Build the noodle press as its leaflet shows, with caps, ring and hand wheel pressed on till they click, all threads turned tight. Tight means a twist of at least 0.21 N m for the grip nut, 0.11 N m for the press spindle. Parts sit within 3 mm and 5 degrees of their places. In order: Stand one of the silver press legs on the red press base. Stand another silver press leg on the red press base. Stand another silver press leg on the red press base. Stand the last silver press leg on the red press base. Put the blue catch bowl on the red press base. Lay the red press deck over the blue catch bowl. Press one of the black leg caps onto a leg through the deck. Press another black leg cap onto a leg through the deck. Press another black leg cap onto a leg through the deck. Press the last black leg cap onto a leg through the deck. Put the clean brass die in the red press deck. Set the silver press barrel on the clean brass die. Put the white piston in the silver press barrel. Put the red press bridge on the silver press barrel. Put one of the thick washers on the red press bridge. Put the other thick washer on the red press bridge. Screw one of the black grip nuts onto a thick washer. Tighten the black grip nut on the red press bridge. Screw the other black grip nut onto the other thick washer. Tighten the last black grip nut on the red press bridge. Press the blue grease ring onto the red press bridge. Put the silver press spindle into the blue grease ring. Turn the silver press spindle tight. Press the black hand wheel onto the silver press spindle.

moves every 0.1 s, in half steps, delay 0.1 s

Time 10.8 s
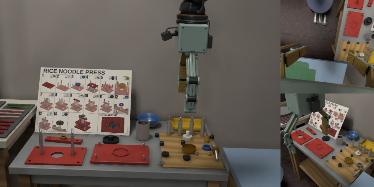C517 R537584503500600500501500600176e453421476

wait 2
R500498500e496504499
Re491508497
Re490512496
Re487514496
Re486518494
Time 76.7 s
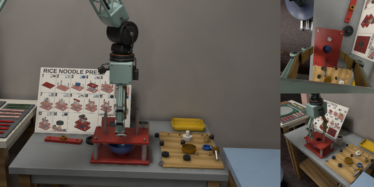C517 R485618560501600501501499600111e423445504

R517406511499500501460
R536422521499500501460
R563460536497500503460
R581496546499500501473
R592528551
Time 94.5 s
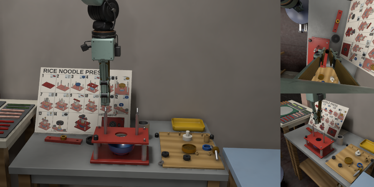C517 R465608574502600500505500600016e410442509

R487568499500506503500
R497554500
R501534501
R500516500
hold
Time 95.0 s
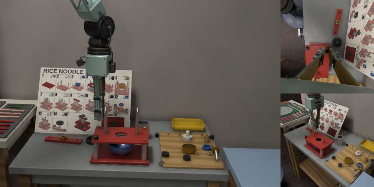C517 R463622574500600500510500600016e416447515

hold
hold
hold
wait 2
R500514500
R500526500
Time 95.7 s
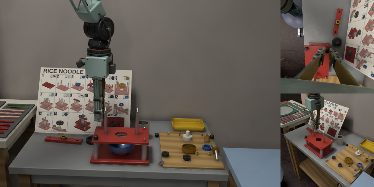C517 R462623574500600500510500600016e416447516

R501530501
R500524500
R500520500
R500512500
hold
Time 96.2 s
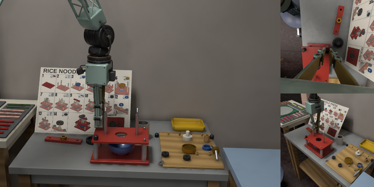C517 R463630574500600500510500600016e419450519

R500502500
hold
hold
R500508500
R500514500
R500516500
R500518500
hold
hold
R500512500
R500506500
hold
R500506500
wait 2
R500512500
R500516500
R500520500
R500524500
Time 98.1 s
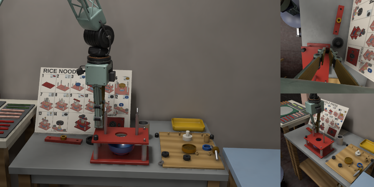C517 R463630574500600500510500600016e419450520

R500524500
R500522500
R500514500
R499506499
R499504499
hold
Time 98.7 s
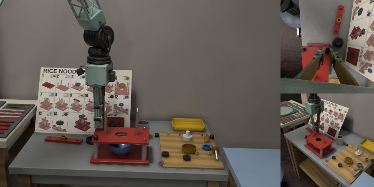C517 R463630574501600500510500600016e419450520

R500502500
hold
hold
hold
R500500500499500501513
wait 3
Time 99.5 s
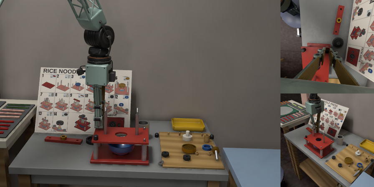C517 R463630574500600500510500600028e419450520

hold
hold
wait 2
R500482500500500500504
R500460500
R500432500
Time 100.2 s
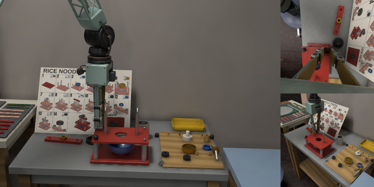C517 R463627574500600500510500600033e417448517

R503416500
R514408503500498500500
R535416510500496500500
R564448518499494501500
R586480523499492501500
